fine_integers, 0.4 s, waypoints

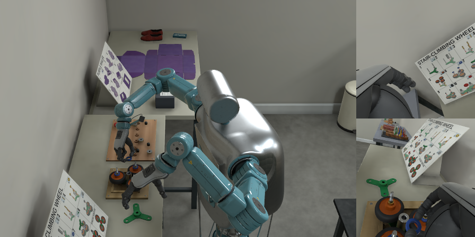R 411 -249 98, -28 32 -91, 76 65 -1, 10, tips 18 29 107, 18 63 108, 7 45 63. L 464 327 422, 0 0 -100, -100 0 0, 96, tips 15 12 123, 21 -106 124, 4 -106 125. Base. Camera 668 1327 1437, -24 -78 -58, -96 29 0
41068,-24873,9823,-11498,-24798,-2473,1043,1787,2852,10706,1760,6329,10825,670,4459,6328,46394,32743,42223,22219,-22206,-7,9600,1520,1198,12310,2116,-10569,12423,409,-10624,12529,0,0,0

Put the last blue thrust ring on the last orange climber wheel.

40881,-16458,10560,-9732,-25452,-2122,735,1699,2954,10496,1860,5931,10627,670,4460,6638,46374,32757,42276,22216,-22206,4,9600,1520,1198,12310,2116,-10569,12423,409,-10624,12528,0,-9,-2
